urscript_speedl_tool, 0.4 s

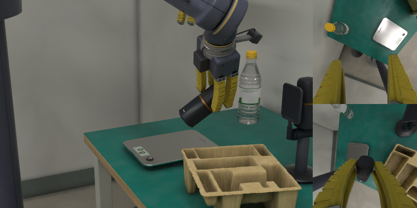R 126 327 1056, 3 85 52, 41 46 -78, 44. L 114 209 1367, 0 100 0, -53 0 -85, 110. Camera 1270, 0 31 95, 100 1 0

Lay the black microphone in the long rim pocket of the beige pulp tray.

speedl(in_tool([0.027, 0.126, -0.040, -0.75, -0.36, 0.41]), a=5) # right
rq_move(184) # right
speedl(in_tool([0.000, 0.000, 0.000, 0.00, 0.00, 0.00]), a=5) # left
rq_move(0) # left
